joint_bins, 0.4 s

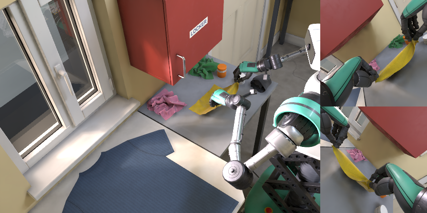R joints 52 57 -60 137 20 -65 58, 468 -86 924, 32 11 -94, 88 32 34, 0, tips 16 44 123, 22 58 126, 2 55 125, -12 49 122, -27 51 109. L joints 38 56 -46 138 18 -67 54, 468 109 923, 33 -10 -94, -91 25 -34, 0, tips 14 -47 123, 22 -48 125, 3 -51 126, -13 -47 122, -27 -49 110. Torso joints 233. Base. Camera -131 1105 2169, 48 -48 -73, -77 -63 -9

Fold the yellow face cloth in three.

129 127 128 125 129 129 127 0 128 128 128 128 128 128 128 128 128 128 128 128 128 128 128 129 126 127 125 129 129 126 1 128 128 128 128 128 128 128 128 128 128 128 128 128 128 128 128 93 128 128
